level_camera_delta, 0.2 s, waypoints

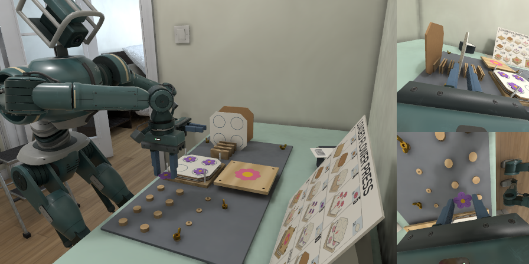R -106 379 748, 0 100 0, -91 0 42, 42. L -1 389 1141, 90 0 -43, -43 -1 -90, 19. Base. Camera 1232, -1 33 94, 100 4 0

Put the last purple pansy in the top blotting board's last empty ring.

R522502597499499500499 L500500500499499501500 B500500500
